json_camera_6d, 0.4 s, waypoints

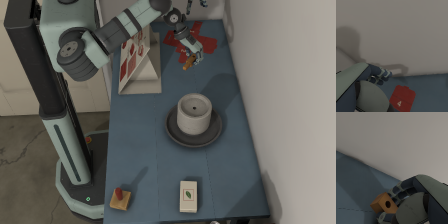R 106 -222 1429, 0 62 79, 86 40 -31, 21, tips 13 21 104, 18 55 105, 3 54 105, -11 53 102. L 121 -433 1452, 14 81 57, -76 46 -47, 81, tips 13 11 103, 17 -89 104, 3 -90 105, -11 -90 102. Base. Camera 1167, 0 -62 -78
{"right": {"position": [0.106, -0.222, 1.429], "rotation": [0.504, -0.677, 0.536, 0.864, 0.398, -0.309], "gripper": 0.021, "thumb": [0.013, 0.021, 0.104], "index": [0.018, 0.055, 0.105], "middle": [0.003, 0.054, 0.105], "ring": [-0.011, 0.053, 0.102]}, "left": {"position": [0.121, -0.433, 1.452], "rotation": [0.639, 0.369, -0.675, -0.757, 0.457, -0.467], "gripper": 0.081, "thumb": [0.013, 0.011, 0.103], "index": [0.017, -0.089, 0.104], "middle": [0.003, -0.090, 0.105], "ring": [-0.011, -0.090, 0.102]}, "base": [0.000, 0.000, 0.000]}

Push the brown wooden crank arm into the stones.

{"right": {"position": [0.128, -0.188, 1.431], "rotation": [0.478, -0.686, 0.548, 0.878, 0.378, -0.294], "gripper": 0.007, "thumb": [0.013, 0.037, 0.099], "index": [0.018, 0.046, 0.102], "middle": [0.003, 0.050, 0.104], "ring": [-0.010, 0.050, 0.102]}, "left": {"position": [0.120, -0.434, 1.453], "rotation": [0.639, 0.368, -0.675, -0.757, 0.457, -0.467], "gripper": 0.081, "thumb": [0.012, 0.011, 0.103], "index": [0.017, -0.089, 0.104], "middle": [0.003, -0.090, 0.105], "ring": [-0.011, -0.090, 0.102]}, "base": [0.000, 0.000, 0.002]}
